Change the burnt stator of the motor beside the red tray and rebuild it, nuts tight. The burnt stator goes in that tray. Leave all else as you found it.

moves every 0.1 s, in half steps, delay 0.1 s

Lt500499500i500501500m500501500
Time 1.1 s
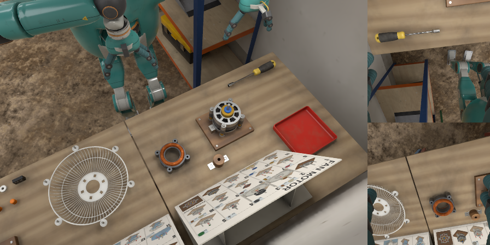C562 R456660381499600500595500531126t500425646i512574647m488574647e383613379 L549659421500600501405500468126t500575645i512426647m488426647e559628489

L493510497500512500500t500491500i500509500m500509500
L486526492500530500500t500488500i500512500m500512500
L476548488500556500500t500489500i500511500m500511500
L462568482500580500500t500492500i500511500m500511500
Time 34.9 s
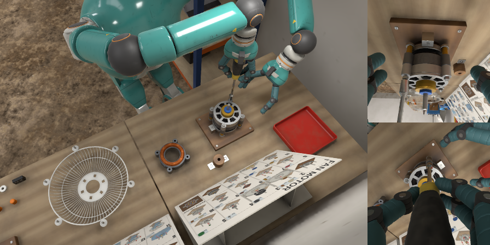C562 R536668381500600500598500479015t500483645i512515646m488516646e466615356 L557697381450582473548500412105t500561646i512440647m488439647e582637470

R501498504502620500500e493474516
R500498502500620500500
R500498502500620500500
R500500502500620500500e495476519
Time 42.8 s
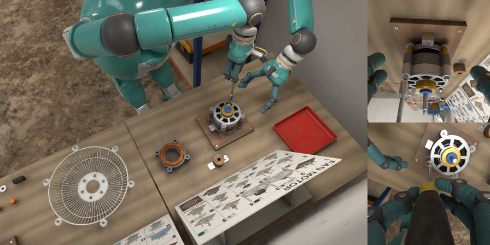C562 R537667381500600500445500416015t500483645i512515645m488516646e464606362 L557697381450582473548500412105t500561646i512440647m488439647e582637470

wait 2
R498504500
R498508500
R500508500
R500506500
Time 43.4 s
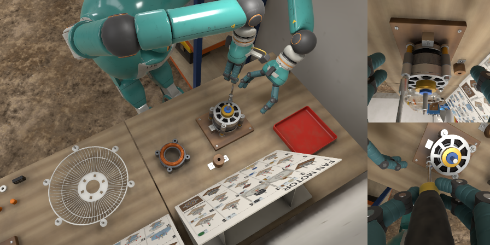C562 R537668381500600500445500416015t500483645i512515645m488516646e464607362 L557697381450582473548500412105t500561646i512440647m488439647e582637470

R500506500
R500504500
hold
hold
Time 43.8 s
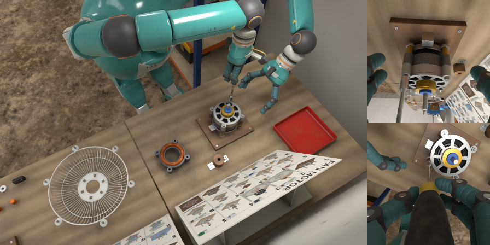C562 R537670381500600500445500416015t500483645i512515645m488516646e464607361 L557697381450582473548500412105t500561646i512440647m488439647e582637470

R500498500
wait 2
R498498500500452500500
R498498500500402500500
R500500498500384500500e505522483
R500500498500382500500
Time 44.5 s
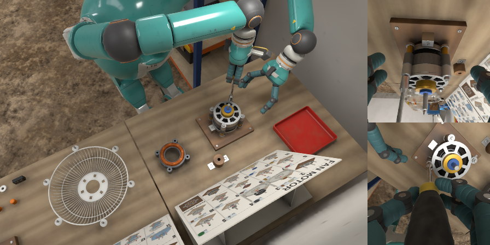C562 R536669381500600500489500401015t500483645i512515645m488516646e465611359 L557697381450582473548500412105t500561646i512440647m488439647e582637470

R498500498500382500500
R498500498500382500500e506522487
R500500498500382500500
R500500498498382500500
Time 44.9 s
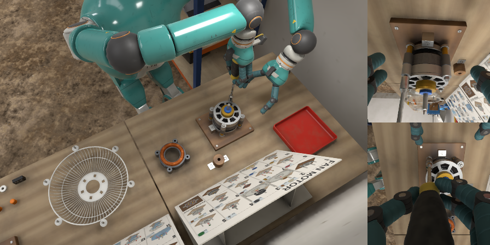C562 R536669381500600500561500421015t500483645i512515645m488516646e466615356 L557697381450582473548500412105t500561646i512440647m488439647e582637470

R502500498498382500500e506522491
R502500500500380500500
R502500500500382500500e505518493
R502500498500382500500
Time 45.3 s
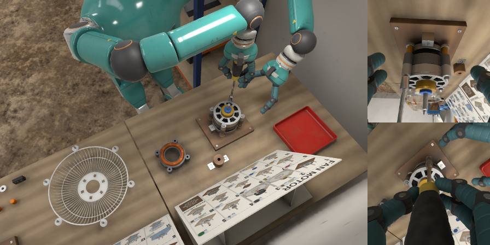C562 R536669381500600500600500497015t500483645i512515645m488516646e467620354 L557697381450582473548500412105t500561646i512440647m488439647e582637470

R502500500498382500500
R502500500498380500500e508518497
R502500502500380500500
R502500502500382500500e506512499
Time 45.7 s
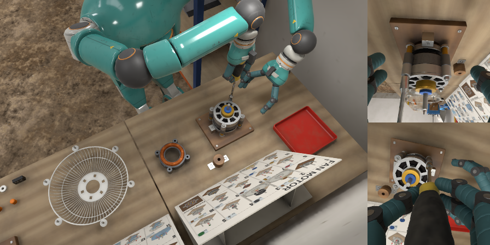C562 R537669380500600500566500576015t500483645i512515645m488516646e469624352 L557697381450582473548500412105t500561646i512440647m488439647e582637470

R502500502498382500500
R500498502498382500500
R500500500500382500500
R500500500500382500500e506512499
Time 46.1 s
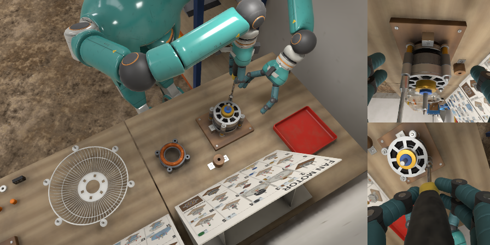C562 R537669381500600500483500599015t500483645i512515645m488516646e470628352 L557697381450582473548500412105t500561646i512440647m488439647e582637470

R500500502500380500500e502502502
R501498504498380500500e496492503
R500498502498382500500
R500498502500390500500e502506500
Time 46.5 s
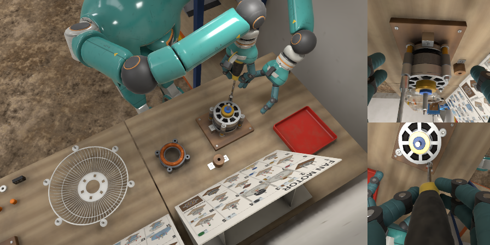C562 R537669381500600500413500550015t500483645i512515645m488516646e471629352 L557697381450582473548500412105t500561646i512440647m488439647e582637470

R500492500500432500500
R500484500500482500500
R500488500500544500500
R500494500500594500500e492486501
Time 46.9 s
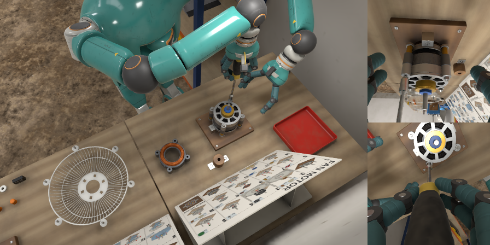C562 R537667381500600500400500505015t500483645i512515645m488516646e472628353 L557697381450582473548500412105t500561646i512440647m488439647e582636470

R500498498500618500500
R499498496500620500500e492484501
R500500498500620500500
R500500498500620500500e491480504
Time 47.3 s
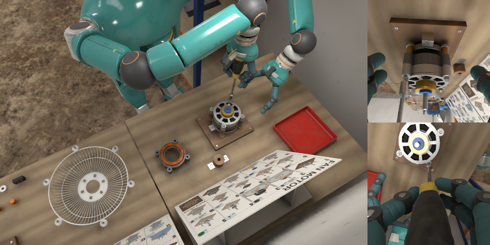C562 R537667381500600500430500571015t500483645i512515645m488516646e470626353 L557697381450582473548500412105t500561646i512440647m488439647e582637470

R498500500502620500500
R498498498502620500500
R498498498500620500500e489478504
R498500498500620500500
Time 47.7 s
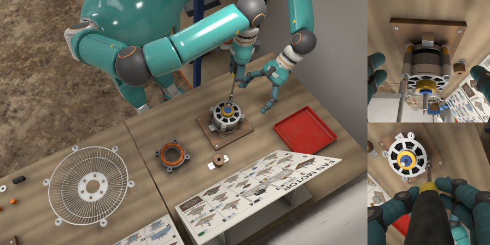C562 R537667381500600500512500599015t500483645i512515645m488516646e469623353 L557697381450582473548500412105t500561646i512440647m488439647e582637470

R498498500500620500500e491476508
R498500500502620500500
R500498500502618500500
R498500500502616502500
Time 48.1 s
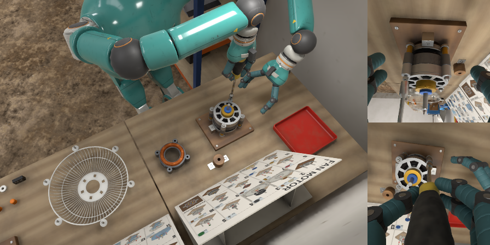C562 R537667380500600500585500553015t500483645i512515645m488516646e467618355 L557697381450582473548500412105t500561646i512440647m488439647e582637470

R498500502500618500500i500480491
R498498502500620500500e492476512
R498498502500620500500
R498498502502620500500e493474516
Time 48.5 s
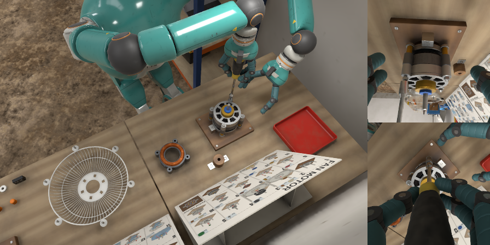C562 R536667381500600500595500468015t500483645i512515645m488516646e466614356 L557697381450582473548500412105t500561646i512440647m488439647e582637470

R500500502502620500500
R500498502500620500500
R501498504500620500500e496472521
R500500502500618500500
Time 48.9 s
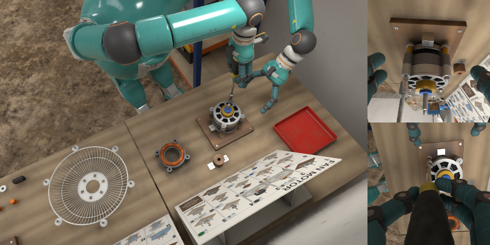C562 R536667381500600500534500406015t500483645i512515645m488516646e465609360 L557697381450582473548500412105t500561646i512440647m488439647e582637470

R500500500500602500500e499492506
R502502500500582500500e501508496
R502500500502556500500
R500498500500536500500
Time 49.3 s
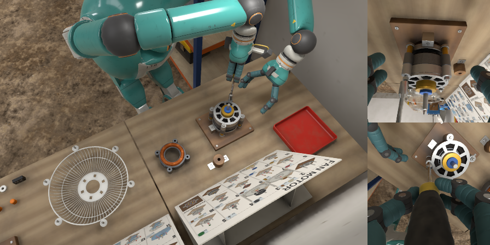C562 R536667381500600500460500408015t500483645i512515645m488516646e464607362 L557697381450582473548500412105t500561646i512440647m488439647e582637470

R500496500500518500500
hold
R500500500500500500500
hold
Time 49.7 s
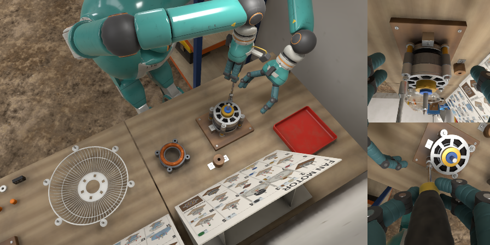C562 R537667381500600500445500416015t500483645i512515645m488516646e464607362 L557697381450582473548500412105t500561646i512440647m488439647e582637470

R500500500
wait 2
R500504500
R500506500
R500508500
